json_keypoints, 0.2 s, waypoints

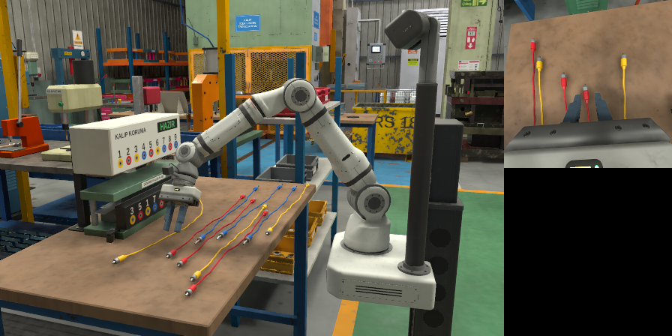R 599 308 937, 6 54 -84, 99 -11 0, 26. Base. Camera 54 1419 1381, 26 -94 -22, -96 -26 -1
{"arm": {"points": [592.4, 243.7, 1038.3, 576.4, 310.9, 937.5, 621.9, 305.9, 937.3]}, "base": [0.0, 0.0, 0.000]}

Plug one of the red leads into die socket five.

{"arm": {"points": [591.1, 251.0, 1037.3, 574.7, 318.2, 936.6, 620.2, 313.5, 936.4]}, "base": [-0.3, 0.0, 0.000]}
